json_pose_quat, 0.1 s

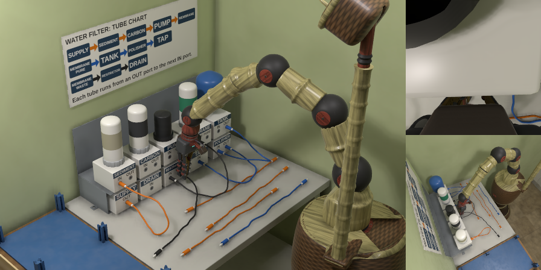R 713 23 51, 17 -2 -98, -14 -99 0, 12. Camera -546 1661 1418, 50 -70 -50, -81 -58 0
{"arm": {"position": [0.713, 0.023, 0.051], "rotation": [0.006, 0.994, -0.070, 0.087], "gripper": 0.012}}

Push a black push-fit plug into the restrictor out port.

{"arm": {"position": [0.709, 0.024, 0.050], "rotation": [0.006, 0.994, -0.070, 0.080], "gripper": 0.022}}
